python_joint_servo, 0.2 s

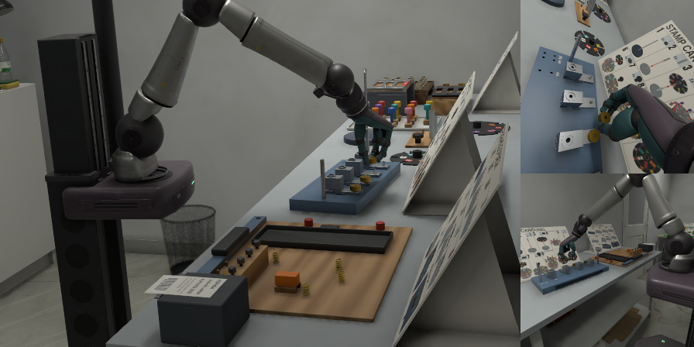R joints 2 32 10 91 34 33 -66, 605 140 93, 0 0 -100, 69 72 0, 17, tips 15 29 124, 24 60 125, 6 61 125, -10 42 56, -22 42 51. Torso joints 578. Base. Camera 717 -1793 568, -19 95 -25, 98 18 -6
arm.servo_j([0.031, 0.561, 0.176, 1.588, 0.601, 0.573, -1.155])
arm.gripper.move(0.017)
arm.move_thumb(0.015, 0.029, 0.124)
arm.move_index(0.024, 0.060, 0.125)
arm.move_middle(0.006, 0.061, 0.125)
arm.move_ring(-0.010, 0.042, 0.056)
arm.move_little(-0.022, 0.042, 0.051)
torso.move(0.578)
base.move(0.000, 0.000, 0.000)

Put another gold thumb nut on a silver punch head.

arm.servo_j([-0.030, 0.629, 0.204, 1.525, 0.570, 0.575, -1.158])
arm.gripper.move(0.002)
arm.move_thumb(0.017, 0.051, 0.117)
arm.move_index(0.022, 0.051, 0.122)
arm.move_middle(0.006, 0.051, 0.121)
arm.move_ring(-0.010, 0.042, 0.057)
arm.move_little(-0.021, 0.041, 0.052)
